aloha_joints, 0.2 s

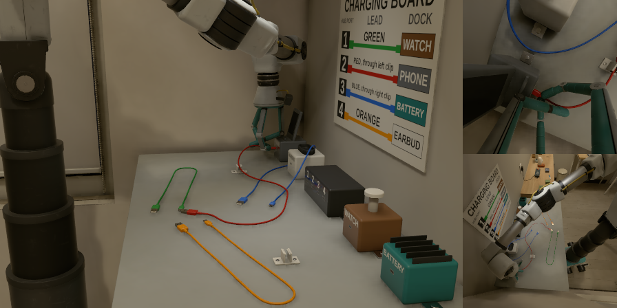R joints 61 0 -71 43 -127 80 62, 611 76 5, 4 -4 -100, -94 35 -5, 33, tips 0 53 154, 6 6 165, -6 5 164. Torso joints 448. Base. Camera -8 -1017 362, 40 88 -27, 91 -41 0
[1.059, -0.003, -1.233, 0.754, -2.222, 1.403, 1.083, 0.19, 0.000, 0.053, 0.154, 0.006, 0.006, 0.165, -0.006, 0.005, 0.164, 0.448, 0.000, 0.000, 0.000]

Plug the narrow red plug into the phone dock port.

[1.063, -0.002, -1.225, 0.725, -2.216, 1.397, 1.056, 0.24, 0.000, 0.053, 0.154, -0.013, -0.003, 0.151, 0.014, -0.002, 0.151, 0.448, 0.000, 0.000, 0.000]
